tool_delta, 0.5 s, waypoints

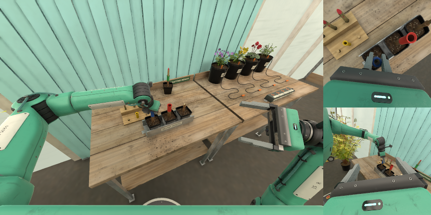R 258 270 221, -94 7 34, 30 -37 88, 110. L -50 463 451, 15 91 39, 93 0 -36, 24. Camera 621, 0 69 72, 100 0 0

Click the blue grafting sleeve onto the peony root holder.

R500499499500500500500 L502500496500500500514
